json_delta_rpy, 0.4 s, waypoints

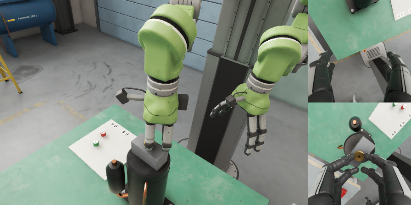R 562 71 285, 0 0 -100, -78 -62 0, 20, tips 19 -18 146, 18 18 146, -18 10 143, -18 -10 143. L 342 180 237, 7 -9 -99, -41 -91 5, 126, tips 18 74 147, 18 -74 147, -18 -74 147, -18 74 147. Base. Camera 835 269 659, -62 -49 -61, -65 76 5

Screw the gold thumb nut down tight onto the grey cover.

{"right": {"position": {"x": 17.0, "y": 2.4, "z": -0.2}, "rotation": {"roll": 0.4, "pitch": 0.0, "yaw": -55.1}, "grip": 0.04, "thumb": {"thumb_x": 0.0, "thumb_y": 11.0, "thumb_z": -3.0}, "index": {"index_x": 0.0, "index_y": -12.6, "index_z": -4.8}, "middle": {"middle_x": 0.0, "middle_y": -5.1, "middle_z": -1.2}, "ring": {"ring_x": 0.0, "ring_y": 5.5, "ring_z": -2.5}}, "left": {"position": {"x": 0.1, "y": 0.0, "z": 0.0}, "rotation": {"roll": 0.1, "pitch": 0.0, "yaw": 0.0}}, "base": {"forward": 0.1, "left": 0.0, "turn_left": 0.0}}
